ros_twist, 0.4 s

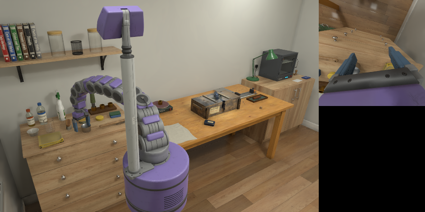R 657 201 265, 1 1 -100, -39 92 0, 94. Base. Camera -821 517 1089, 76 -49 -43, -54 -84 0

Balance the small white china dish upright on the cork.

twist: {linear: {x: 0.000, y: 0.000, z: 0.000}, angular: {x: 0.00, y: 0.00, z: 0.00}}
gripper: {position: 0.094}
cmd_vel: {linear: {x: 0.007, y: 0.084}, angular: {z: -0.001}}
